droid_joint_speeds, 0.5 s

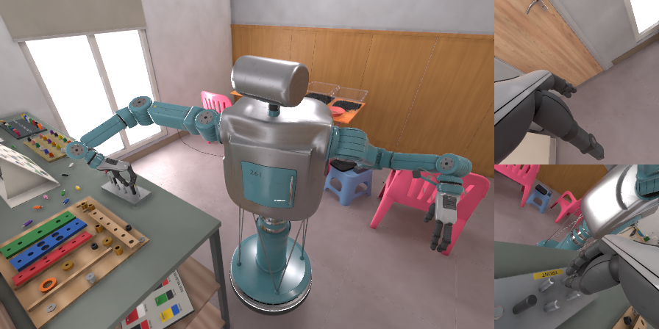R joints 70 99 -77 76 127 -108 -143, 239 -573 51, -5 11 -99, -47 87 12, 2, tips 15 39 125, 24 55 125, 6 56 125. L joints -42 19 88 124 90 -88 -37, 145 541 50, 0 0 -100, -100 0 0, 96, tips 15 12 123, 21 -106 124, 4 -106 125. Torso joints 218. Base. Camera 832 165 676, -78 -28 -56, -33 94 -1

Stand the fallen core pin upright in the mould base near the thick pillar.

[0.04, 0.05, 0.09, -0.01, 0.07, -0.09, 0.17, 0.84, 0.000, -0.014, 0.001, 0.000, 0.011, 0.001, 0.000, 0.013, 0.001, 0.00, 0.00, 0.00, 0.00, 0.00, 0.00, 0.00, 0.00, 0.000, 0.000, 0.000, 0.000, 0.000, 0.000, 0.000, 0.000, 0.000, 0.000, 0.000, 0.000, 0.000]
